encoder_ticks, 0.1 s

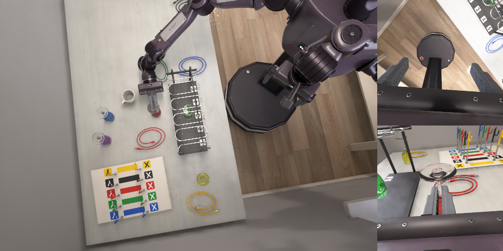R joints 37 59 -58 52 -10 56 -128, 621 -405 80, 67 71 -21, 73 -68 0, 6. L joints 169 2 -125 96 -45 75 -170, 375 -30 475, 0 0 -100, 0 -100 0, 110. Torso joints 742. Base. Camera 730 -123 1220, -12 -9 -99, -61 79 0
2464,2715,1385,2640,1930,2685,588,6,3973,2074,625,3139,1538,2907,118,110,742,0,0,2048

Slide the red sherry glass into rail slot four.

2477,2736,1381,2661,1919,2686,597,0,3973,2074,625,3139,1538,2906,118,110,742,0,0,2048
